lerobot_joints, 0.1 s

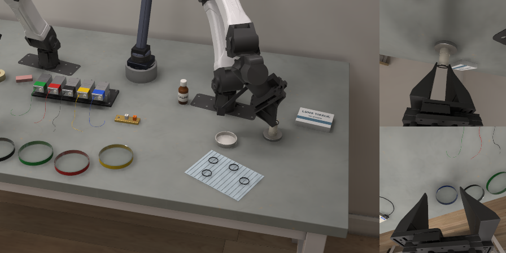R joints -1 27 72 84 88 1, 397 -297 119, -5 3 -100, 3 100 3, 75. L joints -37 -41 152 46 128 55, 145 462 53, -13 68 -72, -98 -19 0, 25. Camera 1544 736 1079, -75 -28 -60, -36 93 2
{"right_j1.pos": -0.5, "right_j2.pos": 27.2, "right_j3.pos": 71.8, "right_j4.pos": 83.6, "right_j5.pos": 88.3, "right_j6.pos": 1.0, "right_grip.pos": 100, "left_j1.pos": -37.4, "left_j2.pos": -40.9, "left_j3.pos": 151.6, "left_j4.pos": 45.8, "left_j5.pos": 128.2, "left_j6.pos": 55.1, "left_grip.pos": 34}

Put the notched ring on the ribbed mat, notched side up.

{"right_j1.pos": -0.5, "right_j2.pos": 27.2, "right_j3.pos": 71.8, "right_j4.pos": 83.6, "right_j5.pos": 88.3, "right_j6.pos": 1.0, "right_grip.pos": 100, "left_j1.pos": -37.4, "left_j2.pos": -41.1, "left_j3.pos": 149.6, "left_j4.pos": 47.8, "left_j5.pos": 128.2, "left_j6.pos": 55.1, "left_grip.pos": 32}
